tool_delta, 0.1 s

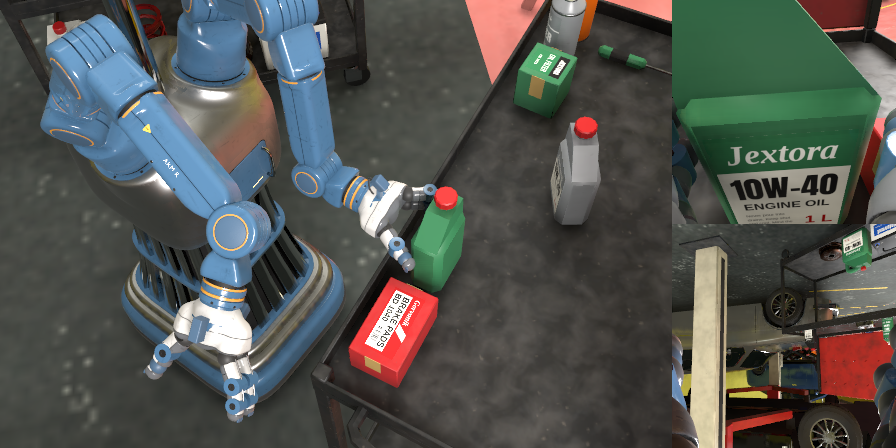R -255 1035 414, -31 62 -72, 90 -7 -44, 115, tips 0 -70 116, 15 68 117, -15 69 117. L 67 1199 746, 84 9 -54, -54 1 -84, 114, tips 0 69 117, 15 -68 118, -16 -67 118. Camera 2155, -6 84 54, 100 7 0

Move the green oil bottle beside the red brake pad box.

R500501500t500501500i500501499m500499500 L500499495500500500495t500498502i500502501m500502500
